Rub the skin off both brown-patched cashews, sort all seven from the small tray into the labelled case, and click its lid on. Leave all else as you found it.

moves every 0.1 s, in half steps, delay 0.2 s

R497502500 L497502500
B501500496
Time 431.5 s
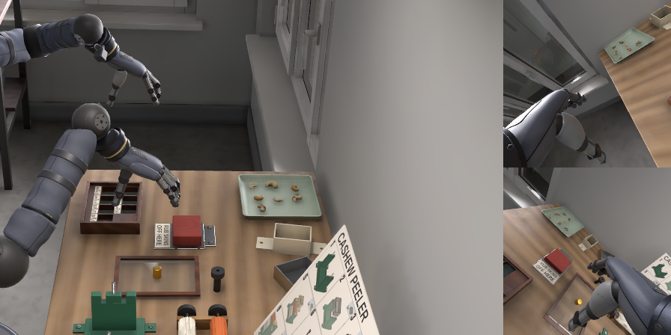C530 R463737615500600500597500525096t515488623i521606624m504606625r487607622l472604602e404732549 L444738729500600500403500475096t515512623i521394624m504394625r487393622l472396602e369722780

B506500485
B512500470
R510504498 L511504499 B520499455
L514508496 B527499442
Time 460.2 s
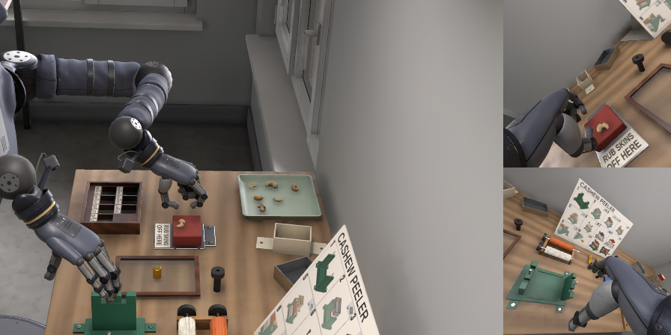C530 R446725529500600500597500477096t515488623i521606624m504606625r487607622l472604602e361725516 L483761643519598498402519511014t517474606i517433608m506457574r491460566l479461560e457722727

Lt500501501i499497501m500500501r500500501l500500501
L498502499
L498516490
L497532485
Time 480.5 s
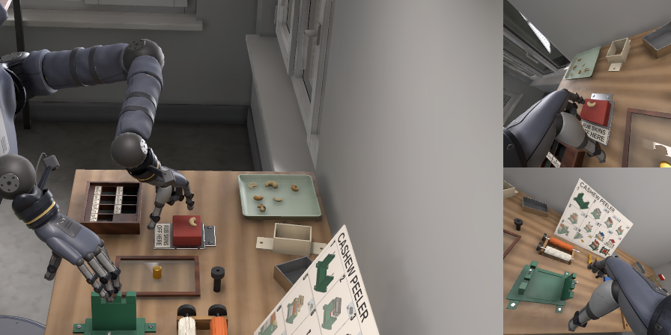C530 R446725529500600500597500477096t515488623i521606624m504606625r487607622l472604602e361725516 L476758632500600500430500429065t515509624i515401625m506456574r490460567l479461560e455692691

L514504520500524500500t500494496i501512485
L517506523500530500500t500492490i501511489
L520506525498534499500t501489483i502510494
L522506527498536499500t501490486i501508499
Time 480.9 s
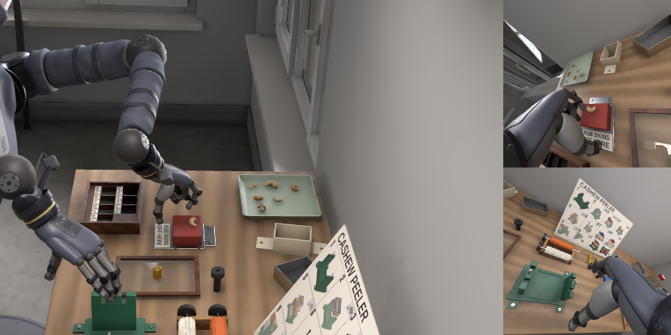C530 R446725529500600500597500477096t515488623i521606624m504606625r487607622l472604602e361725516 L480759636500600500418500443037t515492621i516424609m506456574r490460567l479461560e456692699

L522506527500536500500t501490492e500494555
L519506524500532500500t501491497
L517504520500528500500t500499499i501503499r500500499
L515504516500524500500t500497498i501507497m500500497r500500497l500500498
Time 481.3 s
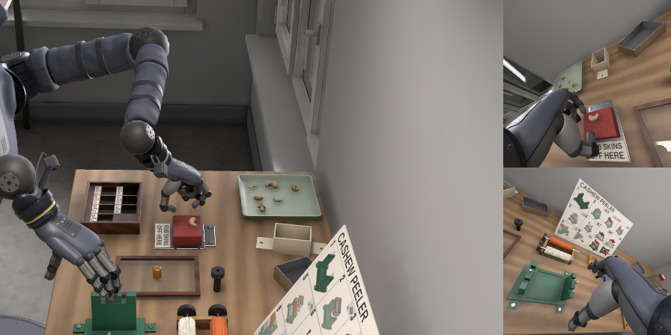C530 R446725529500600500597500477096t515488623i521606624m504606625r487607622l472604602e361725516 L484760641500600500406500466020t517479607i517431608m506457574r490460567l479461560e456691711

L511504515500520500500t500499500i500499500m500499500r500499500l500500499
L508504512500514500500t500496500i499497501m500500501l500500501
L505502507500508500500i500501500m500500501r500499500l500500501
L503500503i500499500m500500501r500501500
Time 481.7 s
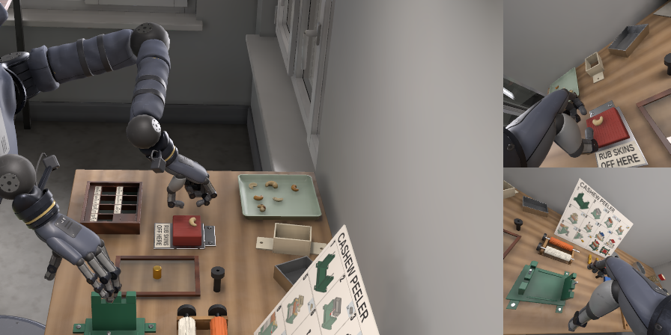C530 R446725529500600500597500477096t515488623i521606624m504606625r487607622l472604602e361725516 L487761644500600500402500480017t517476606i518434607m506456573r490460565l479461559e456692717

Lr500501500
L500500500
hold
hold
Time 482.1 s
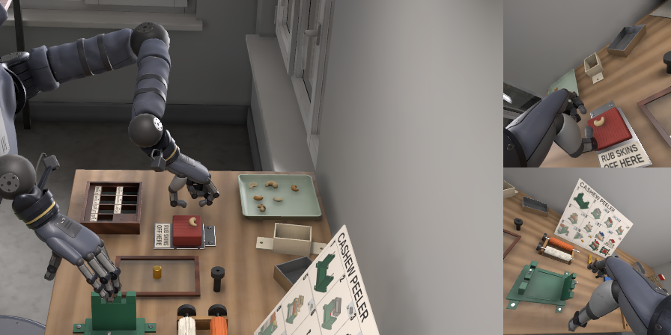C530 R446725529500600500597500477096t515488623i521606624m504606625r487607622l472604602e361725516 L487761645500600500402500482015t517474606i517432607m506456575r490460566l478461560e456692718

L500506497500512500500
L501512496500524500500
L502514494500530500500
L504516493500532500500e499506520
L502518491500532500500e499506520
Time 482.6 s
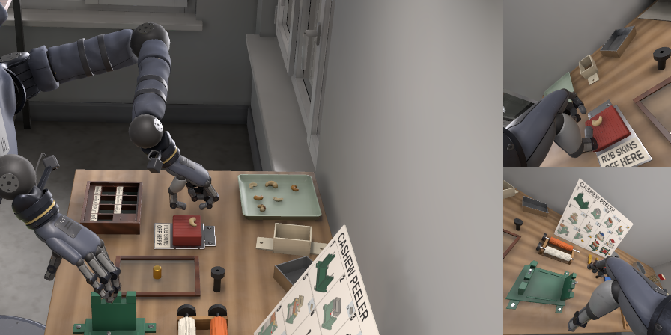C530 R446725529500600500597500477096t515488623i521606624m504606625r487607622l472604602e361725516 L487763644500600500400500496015t517474606i517432607m506456575r490460566l478461560e456694721

L501518493500530500500e500512518
L501520496500524500500e500510516
L501522498497514500500
L501524498497506500500
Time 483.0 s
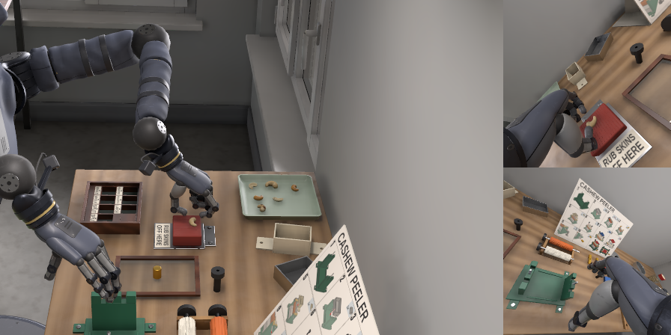C530 R446725529500600500597500477096t515488623i521606624m504606625r487607622l472604602e361725516 L488767642500600501401500516015t517474606i517432607m506456575r490460566l478461560e455695724

L500522500500502500500
L500514500
hold
hold
